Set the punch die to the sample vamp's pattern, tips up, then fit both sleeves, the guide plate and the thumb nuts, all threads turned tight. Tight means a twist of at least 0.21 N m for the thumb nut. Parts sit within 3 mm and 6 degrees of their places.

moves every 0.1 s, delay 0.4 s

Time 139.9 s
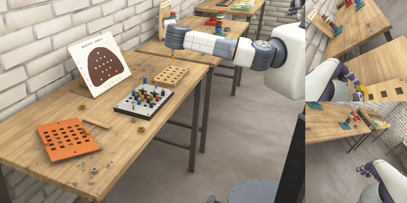C529 R695603666500600500503500600096t515488623i521606624m504606625r487607622l472604602e767594637 L531655662499600500481500402002t515466624i517442626m507456567r490460559l479460554e526599560

L472500432500507500500
L472501431500507499500m500499499r500498499l500499499
L472501432499507499500
L472501432499507500500
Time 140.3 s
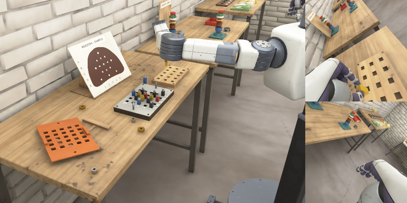C529 R695602666500600500503500600096t515488623i521606624m504606625r487607622l472604602e767594637 L520654636500600500472500404002t515466624i516442626m507456564r490459557l479459552e520601535

L473501434499506500500
L474503437499505500500
L476507443499504500500
L480513453500504500500
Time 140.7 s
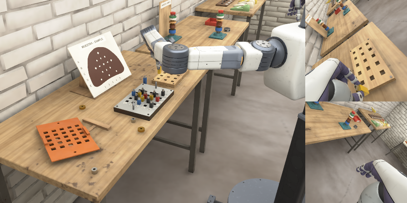C529 R695602665500600500503500600096t515488623i521606624m504606625r487607622l472604602e767594637 L510654609500600500464500407003t515466624i516442626m507455563r490457556l478458551e522605513

L485520464500503500500
L491524477
L496524489499501500500
L498518497
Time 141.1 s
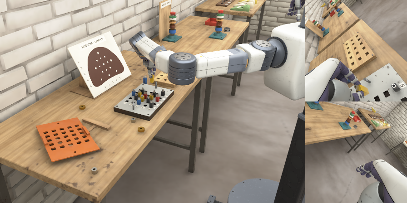C529 R695602665500600500503500600096t515488623i521606624m504606625r487607622l472604602e767594637 L500656586500600500458500409003t515466624i516442626m507455562r490457556l478458551e526608496

hold
hold
hold
L500500500502497499500
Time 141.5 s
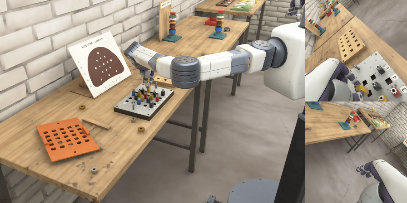C529 R695602665500600500503500600096t515488623i521606624m504606625r487607622l472604602e767594637 L497664578500600500456500410003t515466624i516442626m507455562r490457556l478458551e529609491

L500500500504495499500t502491498
L500502499
L500502500
L500504500
L500505500
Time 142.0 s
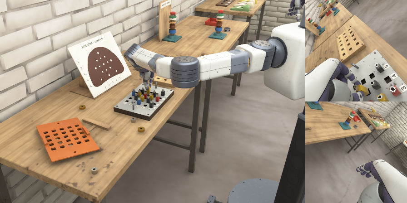C529 R695602666500600500503500600096t515488623i521606624m504606625r487607622l472604602e767594637 L497666578500600501456501410003t515466624i516442626m507455562r490457556l478458551e529609491

L500506500
L500506500
L500507500
L500508500
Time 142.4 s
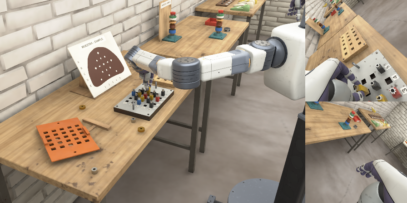C529 R695602665500600500503500600096t515488623i521606624m504606625r487607622l472604602e767594637 L497667578501600503460503409003t516466624i516442626m507455562r490457556l478458551e529609490

L500509500
L500508500
L500505500
hold
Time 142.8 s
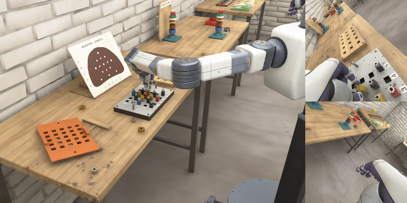C529 R695602665500600500503500600096t515488623i521606624m504606625r487607622l472604602e767594637 L497669578501600503460503409003t516466624i516442626m507455562r490457556l478458551e529609490

hold
hold
Lt501496499i501505499
L500500500t500501500i500501500
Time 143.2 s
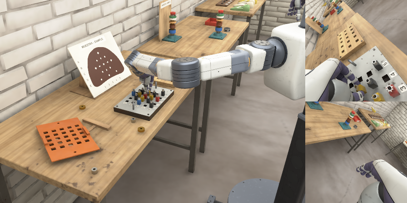C529 R695602666500600500503500600096t515488623i521606624m504606625r487607622l472604602e767594637 L497672578501600503460503409002t516466624i516442626m507455562r490457556l478458551e529609490

Lt500502500i500498500
Lt500504500i499496500
Lt500506500i499494499m500500502r500501502l500501501
Lt500507500m500503504r500504504l501503503
L499501499t499507500m500501505r500501505l500501504
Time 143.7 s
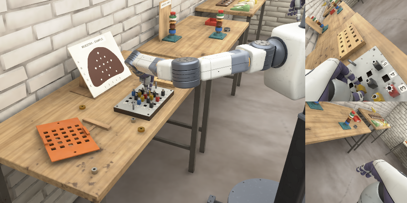C529 R695603666500600500503500600096t515488623i521606624m504606625r487607622l472604602e767594637 L497672578500600503460503409003t516466624i516441626m507455562r490457556l478458551e529609490

Lt499507500m500501508r500501503l500501503
Lt498507500r500500506l500499504
Lt498507501l501501505
L498500498t498510501i500499500m499500502r500501505
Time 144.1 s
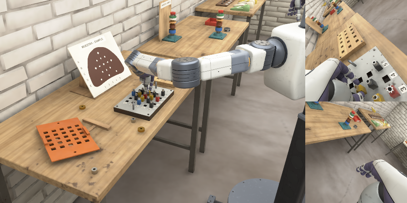C529 R695603666500600500503500600096t515488623i521606624m504606625r487607622l472604602e767594637 L497672578500600503459503409007t516468624i516436625m507455564r490458557l478459552e529609490

L498489498m499500502r500500502
L498475499501498499500t498510501
L498461507501493499500t498509501
L498456518500487500500t498505501m500500501
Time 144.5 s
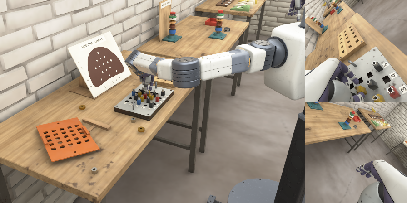C529 R695603666500600500503500600096t515488623i521606624m504606625r487607622l472604602e767594637 L497671578500600503459503409009t516470623i515434625m507457572r490460564l478460557e529609490

L498466533499476500500t500496500
L496482543499467500500t501493500
L496494546499462500500
L495498544500460500500
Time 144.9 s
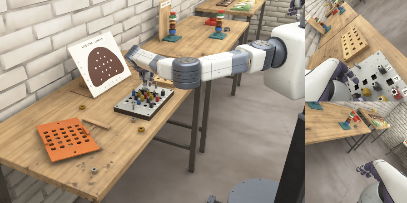C529 R695602665500600500503500600096t515488623i521606624m504606625r487607622l472604602e767594637 L496663579501600504463504407019t514479624i516433625m506457574r490460566l479461559e530609489

L496500541500460500500e490496525
Re501498498 L497502541500459500500e489493532
L497506542499459500500
L496511541499460500500
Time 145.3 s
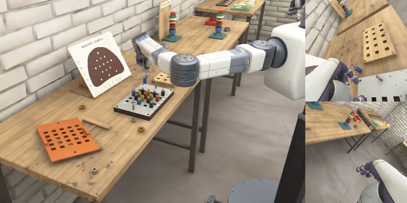C529 R695603666500600500503500600096t515488623i521606624m504606625r487607622l472604602e767594637 L495654593500600502500502400014t515475624i516433625m506457574r490460566l479461559e527608494

L495519536500464500500
L496525529500470500500
L498526517500479500500
L499523508500487500500
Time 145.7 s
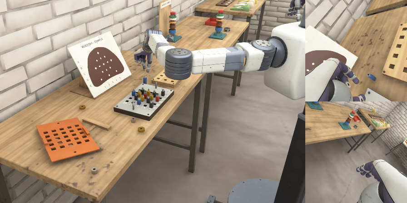C529 R695602665500600500503500600096t515488623i521606624m504606625r487607622l472604602e767594636 L494655609500600501551501414013t515473624i516433625m506457574r490460566l479461559e523606506

L500514501500493500500
L500506500
hold
hold
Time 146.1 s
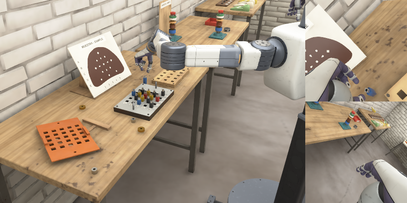C529 R695602666500600500503500600096t515488623i521606624m504606625r487607622l472604602e767594636 L492663620500600500581500441013t515473624i516433625m506457574r490460566l479461559e520606522

hold
L500507500500499500500
L500514500499498500500
L500518500
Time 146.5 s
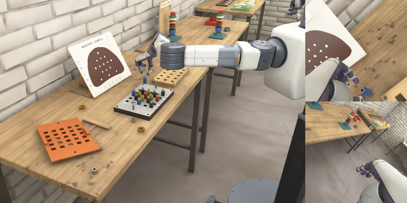C529 R695602666500600500503500600096t515488623i521606624m504606625r487607622l472604602e767594636 L492667621500600500584500446013t515473624i516433625m506457574r490460566l479461559e520607524

L500515500
L500511500
L500507500
Le499498501
hold
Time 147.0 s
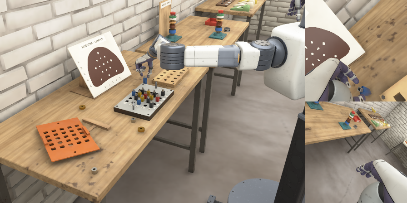C529 R695602666500600500503500600096t515488623i521606624m504606625r487607622l472604602e767594636 L492671621500600499585500448013t515473624i516433625m506457574r490460566l479461559e520608525

hold
hold
hold
Lt500495500i500504500
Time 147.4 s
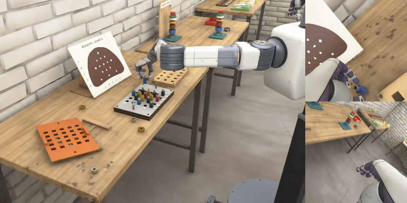C529 R695602666500600500503500600096t515488623i521606624m504606625r487607622l472604602e767594636 L492674620500600499585500448013t515473624i516433625m506457574r490460566l479461559e520608526

hold
hold
Lt500496500i500504500
Lt500496500i500504500
Lt500496500i500504500
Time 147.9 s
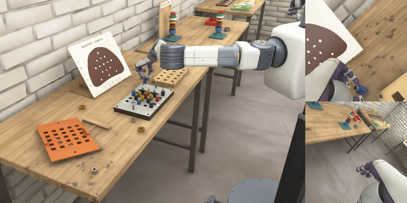C529 R695602666500600500503500600096t515488623i521606624m504606625r487607622l472604602e767593636 L492674621500600499585500448010t515471624i516435625m506457574r490460566l479461559e520608526

Lt500495500i500505500
Lt500498499i500502499
Lt501494498i501506498m500500498r500500498l500500499
Lt501491497i502509497m500500497r500500497l501500497
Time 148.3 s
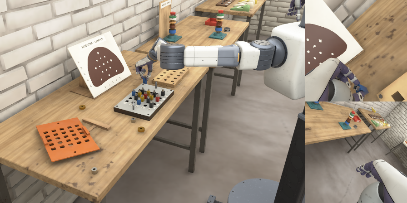C529 R695602666500600500503500600096t515488623i521606624m504606625r487607622l472604602e767593636 L492674621500600499585500448003t515467625i516439625m506457574r490460566l479461559e520608526

L500494500i501508497
L500483499t501490497i501509497m500500497r500500497
L502471491501499500500m500500497r500500497l501500497
L505465476500498500500i501508498m500500497
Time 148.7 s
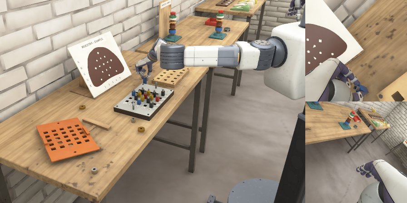C529 R695602666500600500503500600096t515488623i521606624m504606625r487607622l472604602e767593636 L492674621500600499585500448002t515466624i516440625m506457573r490460565l479461559e520608526

L509470460500497500500m500500497r500500497
L512481447500496500500m500500497r500500497l500500498
L513492443500496500500
L512499447500497500500m500500497r500499498l500499498
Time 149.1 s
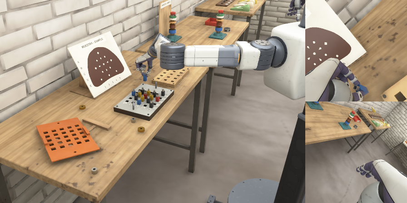C529 R695603666500600500503500600096t515488623i521606624m504606625r487607622l472604602e767593636 L492667619500600500586500449001t515465624i516441625m506456570r490460561l479461555e520607524

L511503455500498499500
L509507462500498499500m500500497r499499499l500499499
L506510473
L503514484499499500500m500499498r499499499l500499499
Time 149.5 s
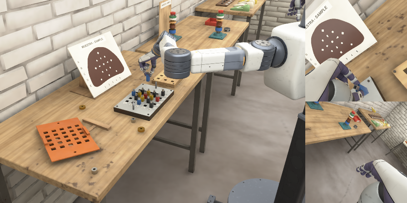C529 R695602665500600500503500600096t515488623i521606624m504606625r487607622l472604602e767593636 L497660599499600500588501453001t515465624i516441626m506456567r491460558l479461553e523607506

L502513494
L501508498
Lr500499499l500499499
L500500500
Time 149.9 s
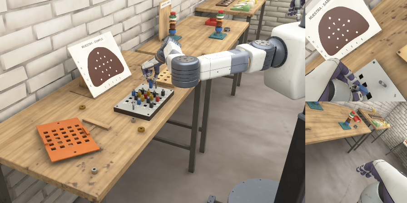C529 R695602665500600500503500600096t515488623i521606624m504606625r487607622l472604602e767593636 L500663586500600501589500455001t515465624i516440626m506456564r490459557l479460552e529609491

hold
hold
L500502500501500502500
L500504500502501504500
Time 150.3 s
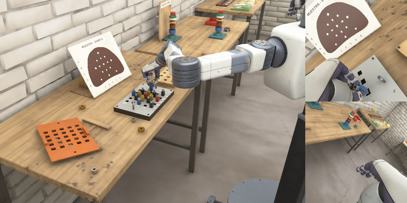C529 R695603666500600500503500600096t515488623i521606624m504606625r487607622l472604602e767593636 L500666585500600500589500455002t515465624i516440626m506455563r490458556l478458551e529609490

L501505499
L501505499
L500505500
L500506500
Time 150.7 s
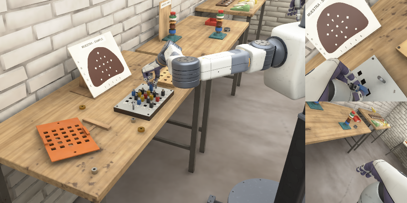C529 R695602666500600500503500600096t515488623i521606624m504606625r487607622l472604602e767593636 L500666585498600500589502455002t515465624i516440626m506455563r490458556l478458550e529609490

L500507500
L500509500
L500509500t500492498i502509497r500499500
L500508500
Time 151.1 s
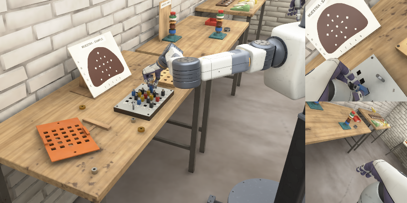C529 R695602666500600500503500600096t515488623i521606624m504606625r487607622l472604602e767593636 L500668585496600501589504454002t515465624i516440626m506455563r490458556l478458550e530609489

L500505500
hold
hold
hold
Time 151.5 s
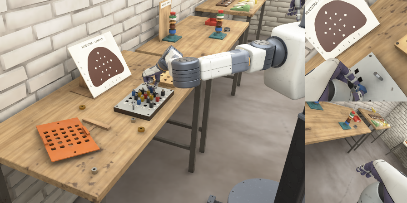C529 R695602666500600500503500600096t515488623i521606624m504606625r487607622l472604602e767593636 L500672584497600501589504455002t515465624i516441625m506455563r490457556l478458550e529609490

L500501500t500493498i500506498
L500500500t500498499i500502499
Lt500501500i500499500
Lt500504500i500497500
Lt500505500i500495500
Lt500507500i499493500m500501505r500502503l500502503
Lt500505500i499496500m500501504r500502506l500501503
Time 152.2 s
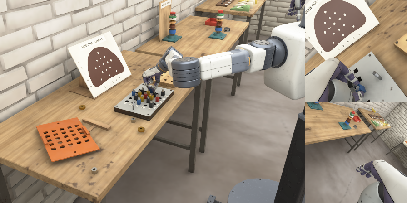C529 R695603666500600500503500600096t515488623i521606624m504606625r487607622l472604602e767593636 L501672585496600501589504454003t515466624i516440625m506455563r490457556l478458550e529609490

Lt500502500m500501508r500501504l501502506
L500492500m500500504r500500503l501501503
L500480500m500499504r500500502l500500502
L500470501m500500502l501501503
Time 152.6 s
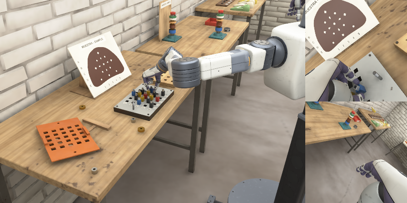C529 R695602666500600500503500600096t515488623i521606624m504606625r487607622l472604602e767593636 L500672584496600501589504454011t515472624i516434625m506456565r490458557l478459552e529609490

L500468500m500500502r500500502
L500475500m500500502r500500502l501501503
Lm500500502r500500502
L500497500m500500502r500500502
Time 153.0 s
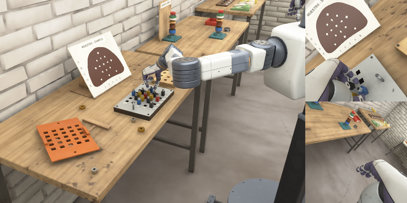C529 R695602666500600500503500600096t515488623i521606624m504606625r487607622l472604602e767593636 L500668585496600501589504454013t515473624i515433625m506456571r490459562l478460556e530609490

hold
Lr500501501
B500501502
B503503510
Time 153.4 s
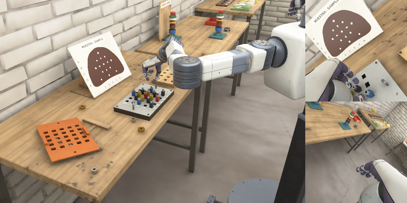C529 R695602666500600500503500600096t515488623i521606624m504606625r487607622l472604602e767593636 L501660585496600501589504454012t515473624i515433625m506457573r490459565l479461559e530608489

B509506524
B514510540
B519514554
B523515564
B527515571
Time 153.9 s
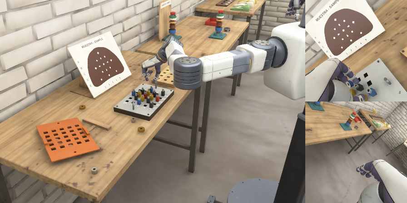C529 R692602666500600500501500600096t515488623i521606624m504606625r487607622l472604602e766593637 L499659582496600501590504456012t515473624i515433625m506457574r490460566l479461559e530608488

B527514573
B527513570
B525510563
B521507551
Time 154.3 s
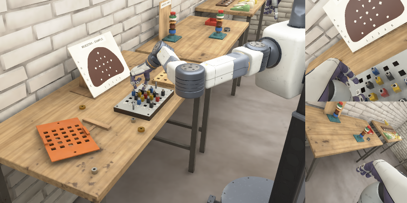C529 R661602674500600500485500599096t515488623i521606624m504606625r487607622l472604602e742593655 L485660559496600501596504471012t515473624i515433625m506457574r490460566l479461559e531608473

B515504538
B508502521
hold
hold
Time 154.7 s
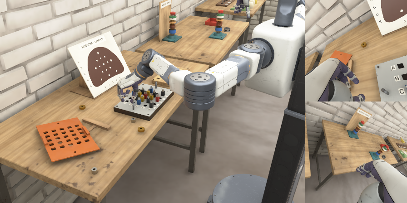C529 R624602679500600500466500594096t515488623i521606624m504606625r487607622l472604602e706593677 L474660531496600500600504491012t515473624i515433625m506457574r490460566l479461559e536608455

hold
hold
hold
hold
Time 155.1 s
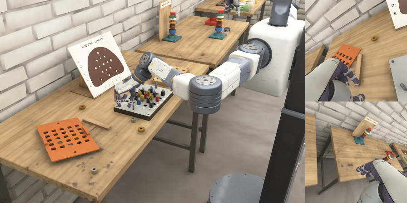C529 R614603679500600500461500592096t515488623i521606624m504606625r487607622l472604602e692593683 L472660523496600500600504496012t515473624i515433625m506457574r490460566l479461559e540608449

hold
hold
L504490502t501504500i500496500
L509483504500499500500
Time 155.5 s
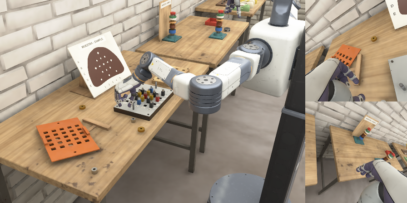C529 R614603679500600500461500592096t515488623i521606624m504606625r487607622l472604602e693593683 L472660524496600500600504496012t515473624i515433625m506457574r490460566l479461559e539608449

L517495508500497499500t500504500i500497500
L522517510500494498500
L519534509500494497500
L510537505500494497500
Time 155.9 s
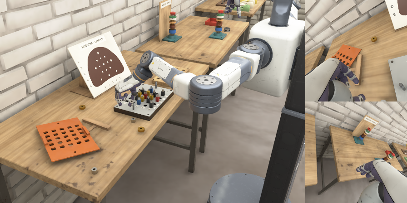C529 R614602679500600500461500592096t515488623i521606624m504606625r487607622l472604602e693593683 L473658524496600500600504496015t515474624i515432625m506457574r490460566l479461559e539608449

L503533502500496498500
L500526500
L500515500
L500505500501500500500
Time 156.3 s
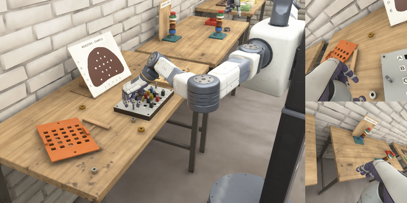C529 R615602679500600500461500592096t515488623i521606624m504606625r487607622l472604602e693593683 L480664527499600500600501503018t515477624i515430625m506457574r490460566l479461559e538608450

hold
hold
hold
L500507500
